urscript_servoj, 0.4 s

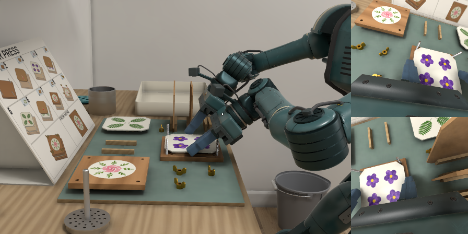R joints 64 29 -75 114 -144 94 77, 486 -72 40, 56 -1 -83, -1 -100 0, 0. L joints 65 32 -87 121 -163 91 88, 483 78 40, 76 1 -65, 1 -100 -1, 0. Torso joints 310. Base. Camera 530 1041 392, 0 -96 -27, -100 0 2
servoj([1.1133, 0.4997, -1.3166, 1.9970, -2.5157, 1.6400, 1.3441]) # right
rq_move(255) # right
servoj([1.1400, 0.5526, -1.5207, 2.1176, -2.8424, 1.5898, 1.5293]) # left
rq_move(255) # left
set_torso([0.310])
set_base([0.000, 0.000, 0.0000])

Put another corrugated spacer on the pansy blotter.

servoj([1.1089, 0.5257, -1.3079, 2.0118, -2.5099, 1.6245, 1.3333]) # right
rq_move(254) # right
servoj([1.1371, 0.5815, -1.5150, 2.1346, -2.8408, 1.5717, 1.5229]) # left
